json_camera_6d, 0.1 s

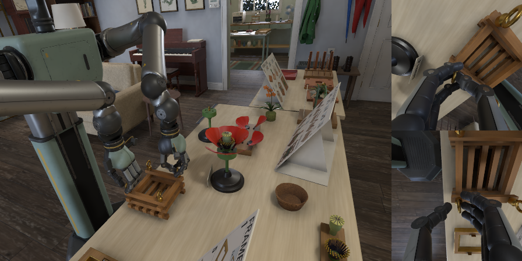R -232 177 756, 8 87 48, 94 9 -32, 17, tips 0 -19 145, 23 16 147, 0 16 146, -23 16 147. L -70 140 805, 8 88 48, -98 16 -14, 1, tips 0 3 143, 23 3 143, 0 -16 147, -23 3 143. Base. Camera 607, -7 -88 -48
{"right": {"position": [-0.232, 0.177, 0.756], "rotation": [0.325, -0.477, 0.817, 0.942, 0.089, -0.323], "gripper": 0.017, "thumb": [0.000, -0.019, 0.145], "index": [0.023, 0.016, 0.147], "middle": [0.000, 0.016, 0.146], "ring": [-0.023, 0.016, 0.147]}, "left": {"position": [-0.070, 0.140, 0.805], "rotation": [0.200, 0.455, -0.868, -0.977, 0.161, -0.141], "gripper": 0.001, "thumb": [0.000, 0.003, 0.143], "index": [0.023, 0.003, 0.143], "middle": [0.000, -0.016, 0.147], "ring": [-0.023, 0.003, 0.143]}, "base": [0.000, 0.000, 0.000]}

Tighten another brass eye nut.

{"right": {"position": [-0.233, 0.177, 0.756], "rotation": [0.194, -0.482, 0.854, 0.978, 0.022, -0.209], "gripper": 0.017, "thumb": [0.000, -0.019, 0.145], "index": [0.023, 0.016, 0.147], "middle": [0.000, 0.016, 0.146], "ring": [-0.023, 0.016, 0.146]}, "left": {"position": [-0.071, 0.133, 0.800], "rotation": [0.420, 0.408, -0.811, -0.904, 0.262, -0.337], "gripper": 0.020, "thumb": [0.000, 0.018, 0.144], "index": [0.023, -0.012, 0.145], "middle": [0.000, -0.024, 0.147], "ring": [-0.023, -0.012, 0.145]}, "base": [0.000, 0.000, 0.000]}
